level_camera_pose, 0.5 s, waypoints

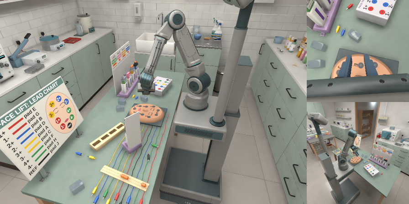R -58 677 1060, -7 80 60, 100 5 5, 27. Base. Camera 831, -1 58 81, 100 1 0
R486669515493580560600505505027 B500500500

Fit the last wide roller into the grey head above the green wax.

R497676470482580557596502528027
